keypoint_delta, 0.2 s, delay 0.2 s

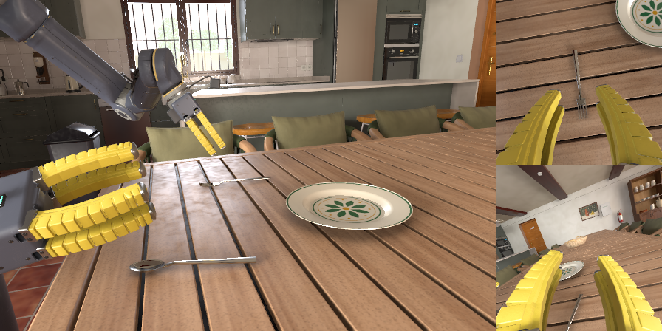R -126 109 345, 94 -19 30, 35 40 -84, 53. L -91 178 823, 52 85 8, 19 -2 -98, 54. Camera 283, -1 27 96, 100 4 0

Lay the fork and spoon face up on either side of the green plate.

R523522505483467499494488530 L503508496495503511494500501
